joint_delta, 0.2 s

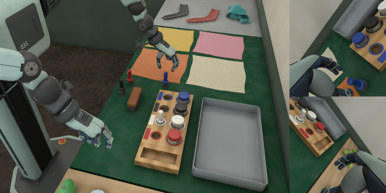R joints 142 47 28 129 40 20 -24, 464 -245 140, -1 0 -100, 100 3 -1, 55, tips 12 5 104, 20 73 105, 5 74 105, -8 34 55. L joints 132 -1 -6 106 -6 11 0, 563 224 96, 0 0 -100, -100 -1 0, 43, tips 13 -12 105, 20 -67 106, 6 -68 106, -8 -34 56. Torso joints 738. Base. Camera 717 -619 681, -21 72 -66, 96 28 -1

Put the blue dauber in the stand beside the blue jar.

R501500500501500501500501t500500500i500500500m500500500r500500499 L494500501499501504501501t500501500i500500500m500500500r500500500 B500500500
